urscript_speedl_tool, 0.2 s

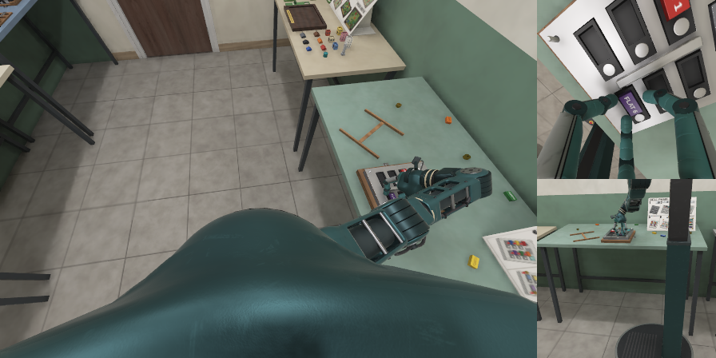R 456 663 276, -3 100 1, 63 2 -78, 39, tips 0 -24 153, 31 18 153, -20 12 152. Base. Head -7 62. Camera 1571, 0 88 47, 100 0 0

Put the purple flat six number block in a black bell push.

speedl(in_tool([0.000, 0.000, 0.000, 0.00, 0.00, 0.00]), a=5)
rq_move(202)
set_thumb([0.000, 0.000, 0.000])
set_index([-0.005, -0.004, 0.003])
set_middle([0.042, -0.024, -0.002])
set_base([0.000, 0.000, 0.00])
set_head([0.00, 0.00])
